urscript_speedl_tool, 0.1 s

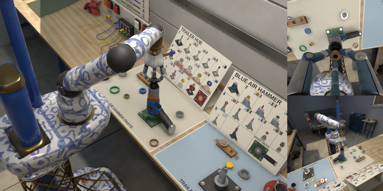R 53 968 1167, 1 100 1, -8 1 -100, 24, tips 0 -19 146, 18 11 146, -18 10 146. Base. Camera 1231, 0 68 73, 100 0 0

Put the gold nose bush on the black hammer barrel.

speedl(in_tool([0.004, 0.000, 0.026, 0.00, 0.00, 0.00]), a=5)
rq_move(237)
set_thumb([0.000, 0.000, 0.000])
set_index([0.000, 0.000, 0.000])
set_middle([0.000, 0.000, 0.000])
set_base([0.000, 0.000, 0.00])
